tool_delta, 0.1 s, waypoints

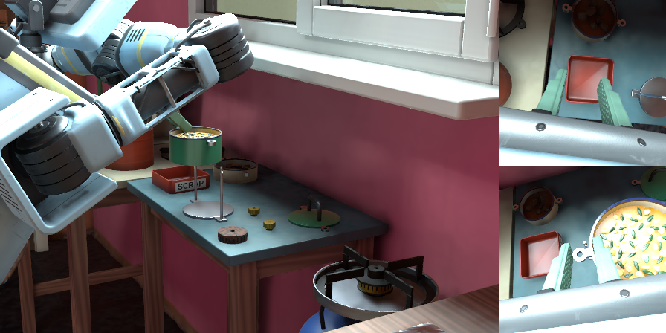R -145 330 1541, 61 69 38, 52 2 -85, 27. L -193 336 1707, 47 85 22, 42 1 -91, 40. Base. Camera 1255, 0 26 96, 100 -1 0

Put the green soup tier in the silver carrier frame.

R463499513493500506474 L500500500500500499500 B500499500
